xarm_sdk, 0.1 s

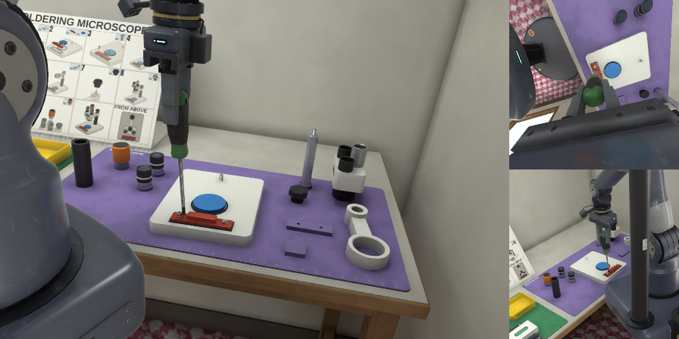R 369 61 987, 0 0 -100, 93 36 0, 31. Base. Camera -58 -331 1177, 78 46 -43, 54 -84 9
arm.set_servo_cartesian([368.9, 61.3, 987.3, -179.9, 0.0, 110.9])
arm.set_gripper_position(242)
base.move(0.0, 0.0, 0.0)

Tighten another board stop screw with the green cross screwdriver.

arm.set_servo_cartesian([368.5, 61.5, 983.2, -179.8, 0.1, 113.4])
arm.set_gripper_position(166)
